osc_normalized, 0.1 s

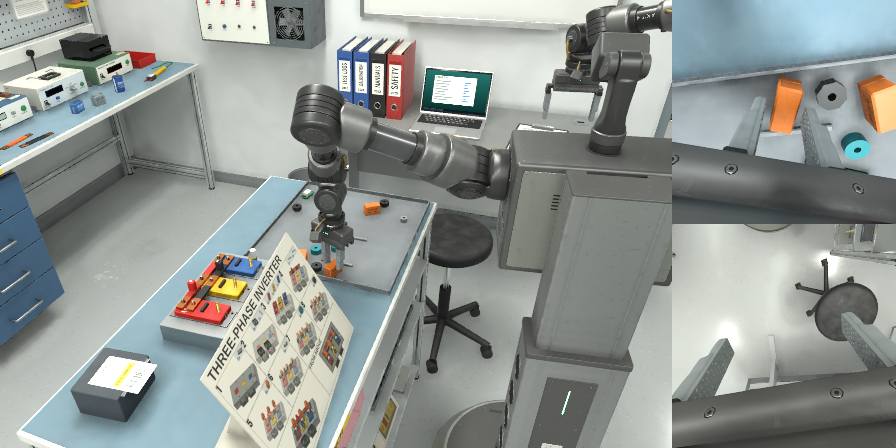R 457 -4 348, 0 0 -100, 0 100 0, 110. L 78 588 45, -1 0 -100, 49 87 0, 37. Base. Camera -1039 315 928, 81 19 -55, 21 -98 -3

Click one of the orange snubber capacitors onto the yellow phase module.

[0.000, 0.000, 0.000, 0.000, 0.000, 0.000, -1.00, -0.001, 0.000, -0.028, 0.000, 0.000, 0.000, 1.00, 0.000, 0.000, 0.000]
